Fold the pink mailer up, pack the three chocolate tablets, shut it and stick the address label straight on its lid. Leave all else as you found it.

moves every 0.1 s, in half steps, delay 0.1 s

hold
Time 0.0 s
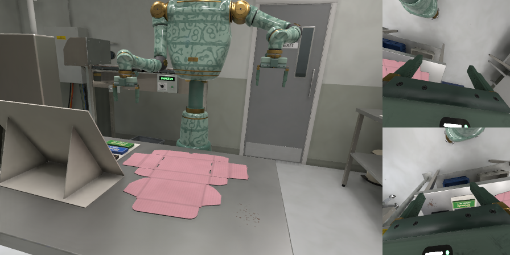C516 R417555553501600499598499478110e452505616 L595525528500600500598500478110e636457586

Re490502505
Re473504513
Re467504518
hold
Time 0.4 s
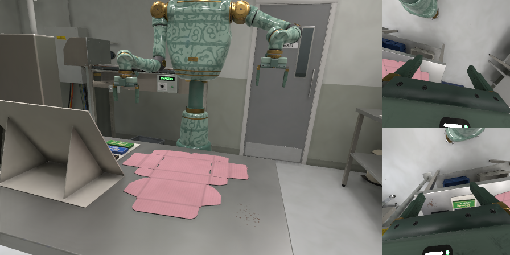C516 R417555552500600499598499478110e449506617 L595525527500600500598500478110e636457586

hold
hold
hold
B502502500
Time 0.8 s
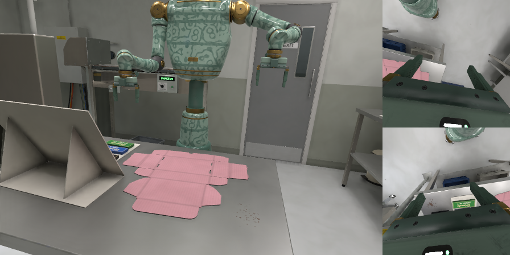C516 R417556553501600499598499478110e447506619 L595525527500600500598500478110e636457586

B506508499
B511516498
L504502496 B515523497
B520529496
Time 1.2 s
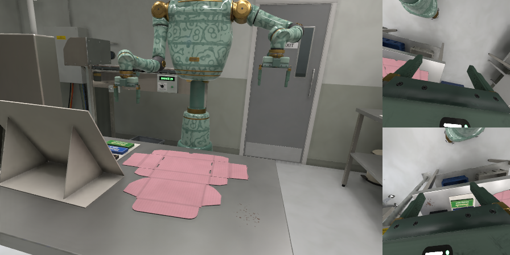C516 R419556549501600499598499478110e450506616 L597524524500600500598500478110e639457582

B524534495
B528539495
B530542494
B531544494
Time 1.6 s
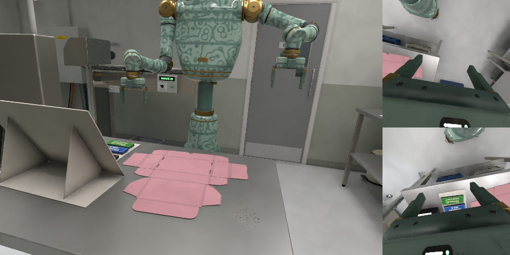C516 R431556537501600499597499477110e461506604 L609525508500600500597500476110e650457568

B532545494
B531545494
B529542494
B527539495
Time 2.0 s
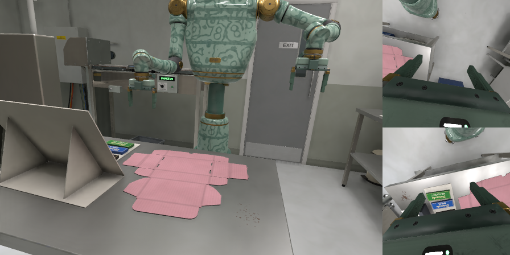C516 R445556521501600499597499475110e476506588 L622525489500600500597500475110e664457548

B524534496
B520528496
B515521497
B510515498
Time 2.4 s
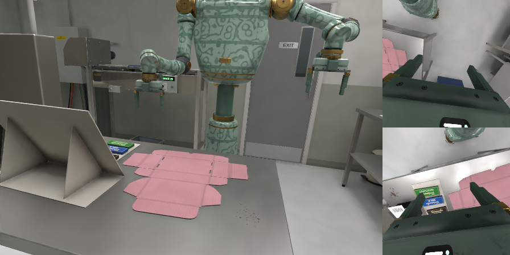C516 R455556509500600500596499474110e488506575 L632525475500600500596501473110e675457533

B505507499
hold
hold
hold
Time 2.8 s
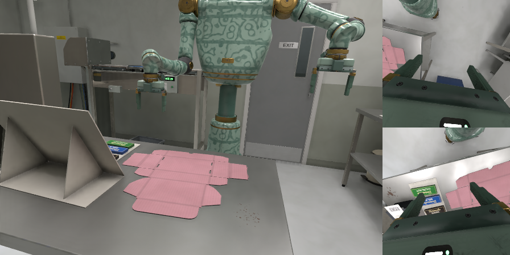C516 R457555507501600499596499473110e491506572 L633525473500600500596500473110e678457529

hold
hold
hold
R498502496500492504500
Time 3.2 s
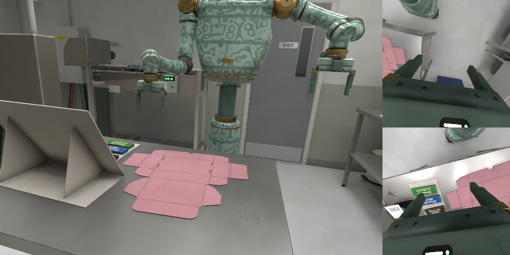C516 R457556507501600499596499473110e490506572 L633525473500600500596500473110e678457529

R495504486501478512500
R494506470505460520500
R492506454506440530500
R489506437510422539500
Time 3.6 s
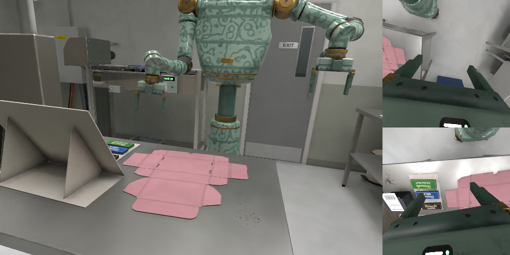C516 R456557503490599501599510495110e490505570 L633525473500600500596500473110e678457529

R488502425514406549500e483490473
R489496411517392559500e479488471
R493490398523380567500e482486469
R504484386530372574500e484484465
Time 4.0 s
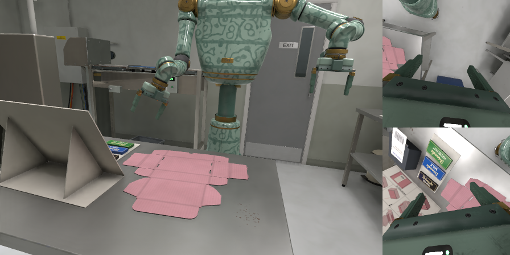C516 R453557486455589491568541561110e487503564 L633525473500600500596500473110e678457529

R516480381536368582500e484484465
R528482383542366588500e484484469
R540488392545368594500e481482473
R547498408547374597500e479482475
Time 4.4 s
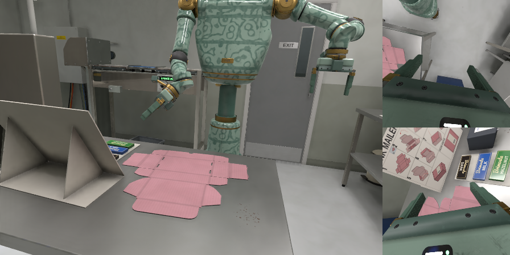C516 R457554461433559455463526589110e484499556 L633525473500600500596500473110e678457529

R548510428547384597500e479482479
R541522448547394595500e479484481
R532530466546406586500e479484483
R521534481542420578500e481486487
